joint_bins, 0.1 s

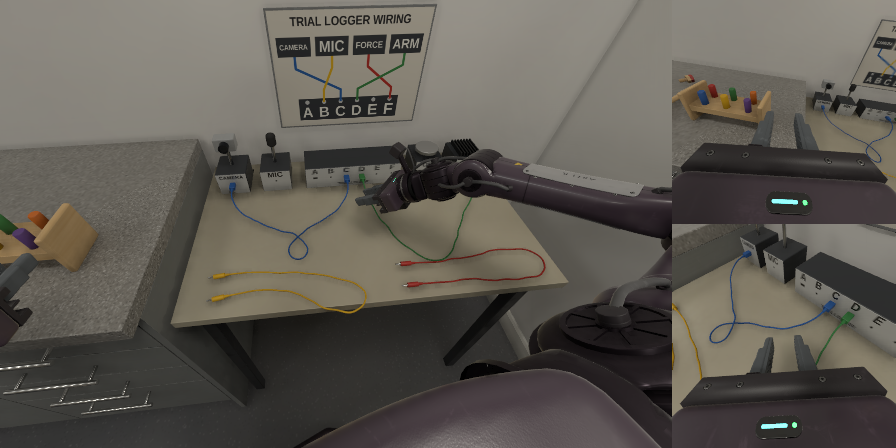R joints 43 85 -59 105 -24 4 -104, 571 -338 108, 69 39 -61, 50 -87 1, 29. L joints -26 54 28 142 -27 -31 -107, 506 261 277, 95 -20 -23, -21 -98 1, 29. Torso joints 685. Base. Head -26 48. Camera 124 -36 595, 60 -30 -74, -44 -90 0

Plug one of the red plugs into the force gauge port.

123 138 125 126 132 150 117 60 128 128 128 128 128 128 128 67 128 128 128 128 128 128
